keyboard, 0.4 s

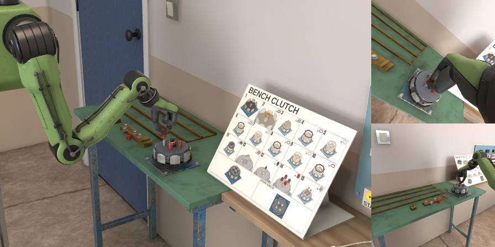R -66 727 1624, 2 100 0, 82 -1 58, 4, tips 15 34 124, 16 60 126, 6 45 63, -10 42 56. Base. Camera 844, 0 40 92, 100 -1 0

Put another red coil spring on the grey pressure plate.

> f9 w1 x4
